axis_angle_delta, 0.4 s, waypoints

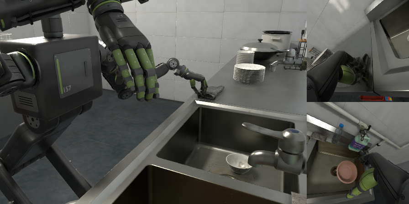R 459 -208 1109, 0 0 -100, 91 -42 0, 96, tips 15 -12 123, 21 106 124, 4 106 125, -13 107 122, -28 104 102. L 357 639 819, 28 10 -95, -90 -32 -30, 5, tips 15 -37 124, 21 -57 126, 4 -56 126, -13 -55 122, -28 -55 109. Camera 702 -600 1248, -43 83 -35, 89 45 -1

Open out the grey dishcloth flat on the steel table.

right position: 0.0 0.0 0.0
left position: -0.2 -0.1 -0.3; rotation: 0.30 -0.95 -0.02 0.7; gripper: 0.0; thumb: 0.0 -0.5 0.0; index: 0.0 1.0 -0.2; middle: 0.0 0.8 -0.1; ring: 0.0 0.7 0.0; little: 0.0 0.5 0.0
